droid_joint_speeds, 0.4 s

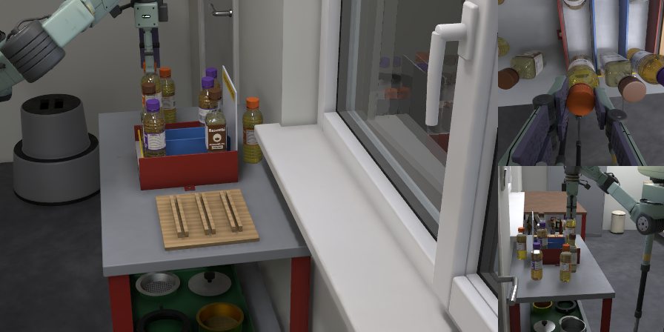R joints 83 112 -61 108 121 -108 57, 587 -145 247, 0 0 -100, -35 -94 0, 28. Torso joints 612. Base. Camera 61 -1822 816, 38 82 -43, 91 -42 0

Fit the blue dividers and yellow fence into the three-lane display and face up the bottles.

[0.06, -0.10, -0.12, 0.21, -0.10, 0.15, 0.09, 0.85, -0.002, 0.000, 0.000, 0.000]
